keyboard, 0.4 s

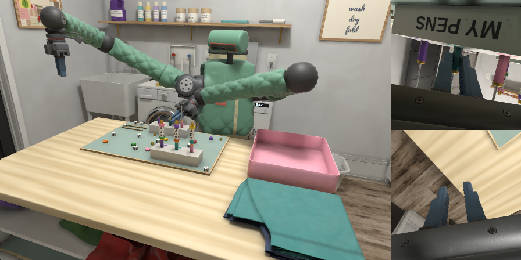R -550 170 1052, 0 100 0, 71 0 -70, 23. L -100 388 1122, -68 42 -60, 66 0 -75, 12. Camera 1322, 1 36 93, 100 -3 0

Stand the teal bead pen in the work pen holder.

L> a1 z15
